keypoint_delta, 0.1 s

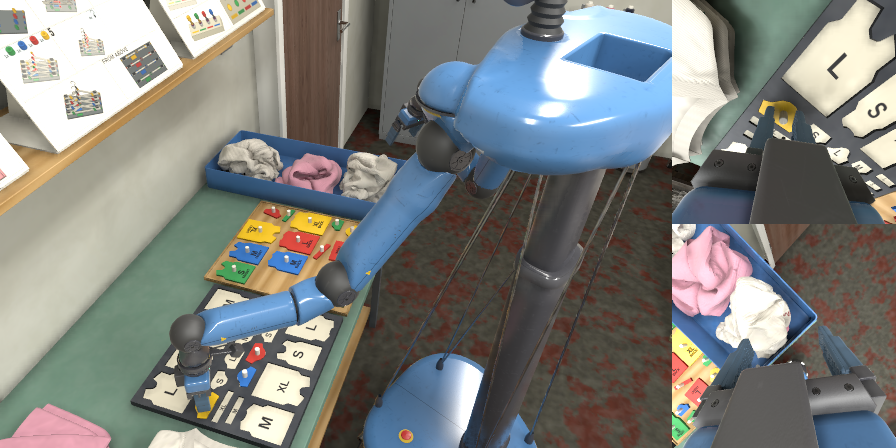R 238 878 1603, -26 91 34, 80 0 60, 94. L -270 1068 721, 0 100 0, -21 0 98, 28. Base. Camera 1105, 2 62 79, 100 -2 0

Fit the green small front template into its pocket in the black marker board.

R500500500 L500495501
